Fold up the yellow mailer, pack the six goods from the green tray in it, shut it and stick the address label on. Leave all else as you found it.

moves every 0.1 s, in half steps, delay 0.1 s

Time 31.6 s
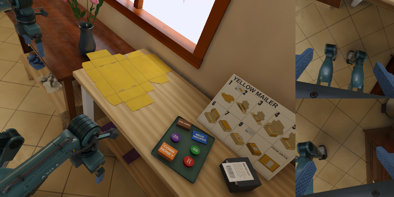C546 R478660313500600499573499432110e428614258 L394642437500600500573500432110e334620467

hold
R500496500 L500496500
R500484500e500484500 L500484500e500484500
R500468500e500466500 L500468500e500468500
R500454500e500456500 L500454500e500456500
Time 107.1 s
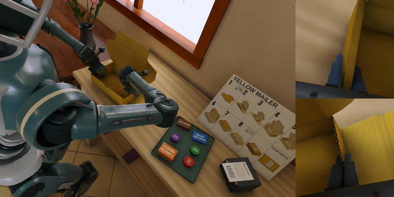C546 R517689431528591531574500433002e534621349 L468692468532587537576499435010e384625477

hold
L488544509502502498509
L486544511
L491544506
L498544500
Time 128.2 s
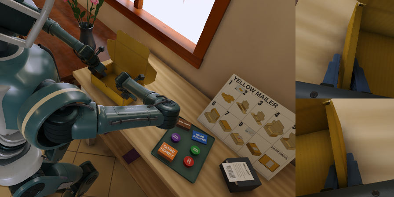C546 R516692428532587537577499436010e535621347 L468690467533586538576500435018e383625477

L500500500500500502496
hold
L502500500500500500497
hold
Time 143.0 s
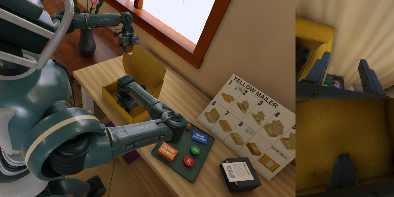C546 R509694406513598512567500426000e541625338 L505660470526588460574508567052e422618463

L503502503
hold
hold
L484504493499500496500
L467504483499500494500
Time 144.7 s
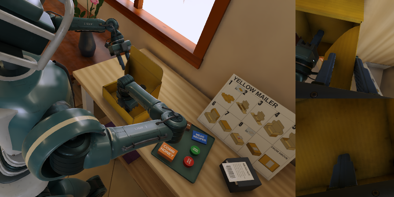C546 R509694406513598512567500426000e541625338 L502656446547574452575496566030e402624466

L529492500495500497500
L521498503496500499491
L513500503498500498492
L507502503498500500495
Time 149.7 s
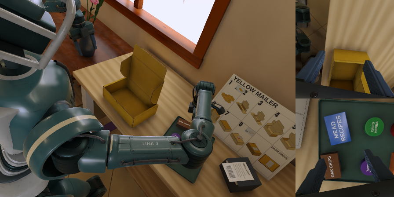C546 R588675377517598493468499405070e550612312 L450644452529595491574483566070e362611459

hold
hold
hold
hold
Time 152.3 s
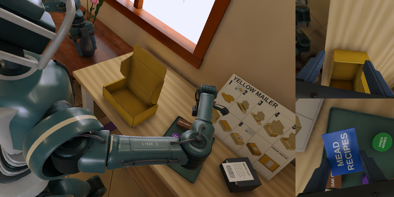C546 R591673377522598498486501401054e550612310 L450644452530595491574483566070e362612459

R368500489498444502500
R366502489498446502500
R367504491498446502500e497494470
R365504492498444502500
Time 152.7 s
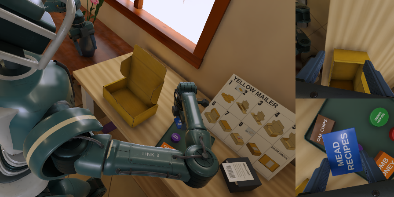C546 R565670376521598505526500404054e550611299 L450644452530595491574483566070e362612459

R365502494498444502500
R367502501498448502500
R378500532498466502500
R391496564
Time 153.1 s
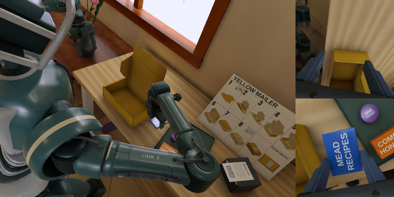C546 R537670375517598512561499421054e550610297 L450644452530595491574483566070e362611459

R403494588e490494629
R414500593e480494628
R440534577
R465574555
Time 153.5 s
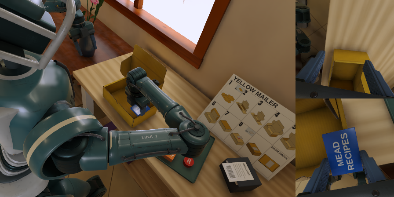C546 R517669391516598512566499425054e548610322 L450644452529595491574483566070e362612459

R491602531
R503608514
R505582503502498500500
R502548500
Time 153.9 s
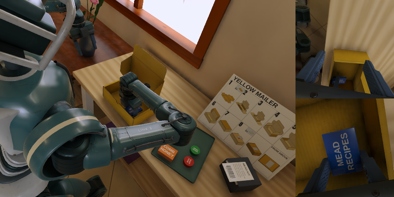C546 R513688399515598512566499425054e545620332 L450644452530595491574483566070e362612459

R502520498
hold
hold
R500500500500500500500
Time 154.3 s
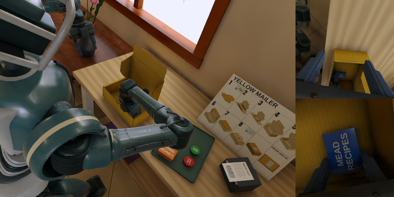C546 R513694400515598514566500425054e544623331 L450644452530595491574483566070e362612459

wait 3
R500500500500500500514
R500500500500500500509
hold
hold
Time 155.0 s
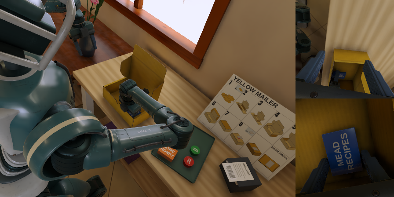C546 R513694400515598514566500425063e544623331 L450644452530595491574483566070e362612459

R500498500
R499456494
R495402489
R504382474
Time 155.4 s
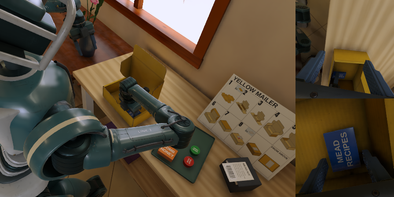C546 R513687399515598514566500425063e545621331 L450644452529595491574483566070e362612459

R517398459
R549438434
R578480411498502500500
R597504402498506500500
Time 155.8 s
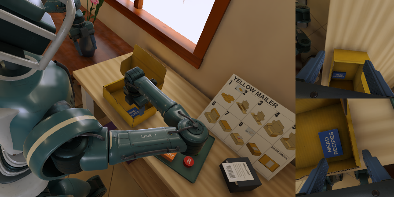C546 R519670388516598514566500425063e549610320 L450644452530595491574483566070e362612459

R607506410498514500500
R616500435498536500500
R627496463500564500500
R625502509500580498500e502496516
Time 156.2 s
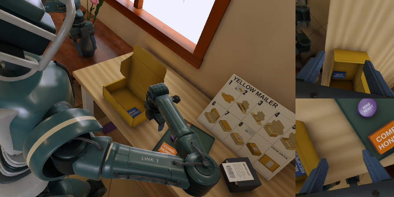C546 R542670372517598510551500414063e550611295 L450644452530595491574483566070e362612459

R614516550500582498500e506500572
R603524581500580498500
R592528590500580498500
R577524585499570496500
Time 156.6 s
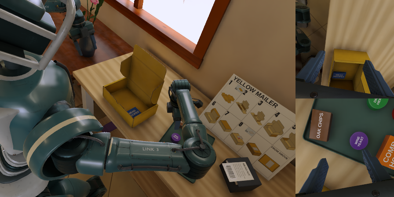C546 R566674382520598499495500400063e550612305 L450644452529595491574483566070e362612459

R559520569501554496500
R536512543502532498500
R515506519502514498500
hold
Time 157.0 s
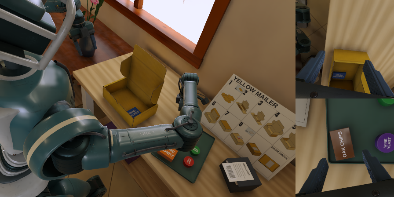C546 R577677393518598491462499408063e547615326 L450644452529595491574483566070e362612459

hold
R514530497502502500500
R527560494502504500500
R527570492
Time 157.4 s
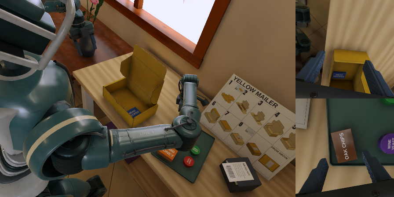C546 R579681393519598492460500408063e547616326 L450644452530595491574483566070e362612459

R515556495
R505532497
hold
hold
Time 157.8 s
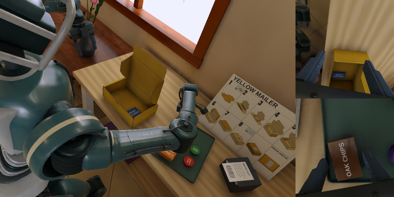C546 R582691392519598492460500409063e546622328 L450644452530595491574483566070e362612459

R500498500500500500468
hold
R500500500
hold
hold
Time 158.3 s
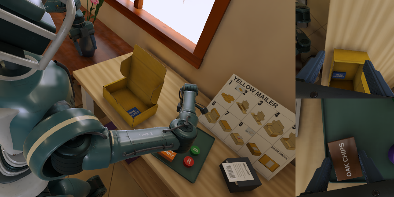C546 R582691392519598492460500408045e546622328 L450644452530595491574483566070e362612459

hold
hold
hold
R497448505500494500500
R489396507500484500500
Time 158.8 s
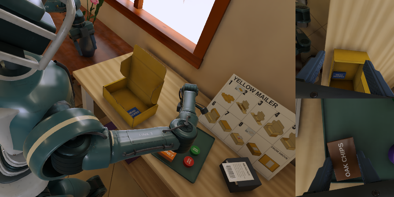C546 R582691392519598492460500408043e546622328 L450644452529595491574483566070e362612459

R469378501500462500500
R446404488498442500500
R418444471498432500500
R394482458498428502500
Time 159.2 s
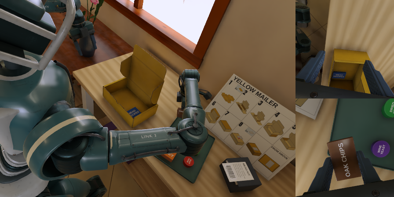C546 R574668391522598498491500400043e548611321 L450644452530595491574483566070e362612459

R383502453498428502500
R379504454498430502500
R378504458498430502500
R378506470498432502500e500494471
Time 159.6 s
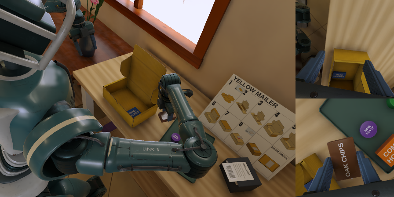C546 R549667382520598509541500409043e550610305 L450644452530595491574483566070e362612459

R385506510498452502500
R393504555498476500500
R401502586498490500500
R407502597
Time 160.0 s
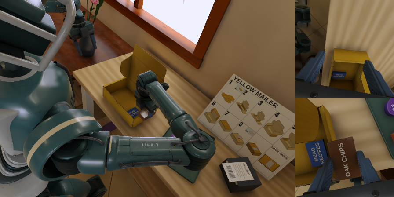C546 R526668387516598513566499425043e550609310 L450644452530595491574483566070e362612459

R410500598
R413506598
R427534584
R444568568
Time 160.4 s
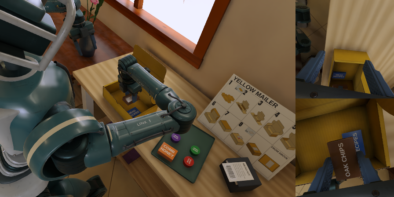C546 R507669408516598513566499425043e543610337 L450644452529595491574483566070e362612459

R473596543
R496602519
R505578505
R504544499502500500500
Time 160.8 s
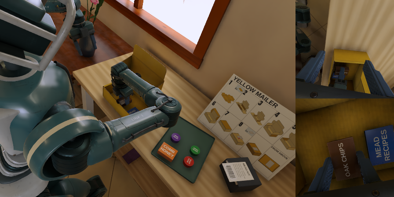C546 R502688415516598513566499425043e536619348 L450644452529595491574483566070e362612459

R502518500502500500500
hold
R502506500
hold
R500500500
hold
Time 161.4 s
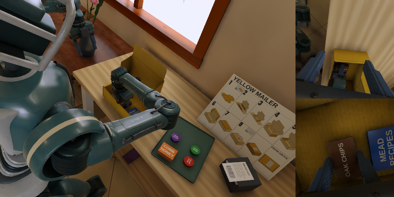C546 R502691416516598514566500425043e536622348 L450644452530595491574483566070e362612459

hold
hold
R500500500500500500515
R500500500500500500511
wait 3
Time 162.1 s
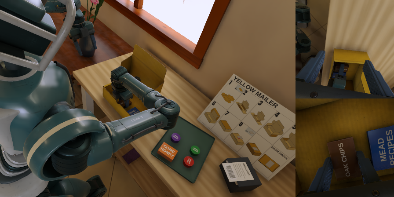C546 R502691416516598514566500425043e536622348 L450644452530595491574483566070e362612459

hold
R500498500
R497456495
R493406485500500500503
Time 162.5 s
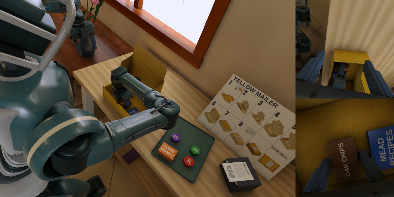C546 R502691416516598514566500425054e536622348 L450644452530595491574483566070e362612459

R510388465
R540406440498500500508
R570444419
R587478402500500500508
